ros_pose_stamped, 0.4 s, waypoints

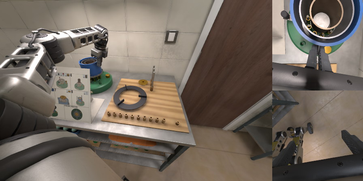R 250 -379 213, 0 0 -100, 0 -100 0, 110. L 478 595 197, -8 33 -94, 97 24 0, 6. Base. Head 33 41. Camera 111 46 479, 63 41 -66, 54 -84 0
right_pose: {position: {x: 0.2499, y: -0.3791, z: 0.2134}, orientation: {x: -1.000, y: 0.000, z: 0.000, w: 0.000}}
right_gripper: {position: 0.1100}
left_pose: {position: {x: 0.4780, y: 0.5948, z: 0.1968}, orientation: {x: -0.607, y: -0.775, z: -0.107, w: 0.139}}
left_gripper: {position: 0.0056}
base: {forward: 0.0000, left: 0.0000, turn_left: 0.000}
head: {pan: 0.576, tilt: 0.717}

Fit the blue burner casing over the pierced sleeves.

right_pose: {position: {x: 0.2500, y: -0.3791, z: 0.2135}, orientation: {x: -1.000, y: 0.000, z: 0.000, w: 0.000}}
left_pose: {position: {x: 0.4783, y: 0.5948, z: 0.1969}, orientation: {x: -0.604, y: -0.778, z: -0.106, w: 0.139}}
left_gripper: {position: 0.0196}
